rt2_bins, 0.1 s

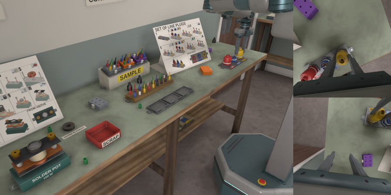R 590 -363 128, 0 0 -100, 0 100 0, 60. L 389 -220 56, 0 0 -100, -35 -94 0, 49. Base. Camera -267 1393 651, 60 -62 -52, -72 -70 0

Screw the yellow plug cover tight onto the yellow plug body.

0 128 128 128 128 128 128 136 128 128 128 128 128 85 170 128 128 128
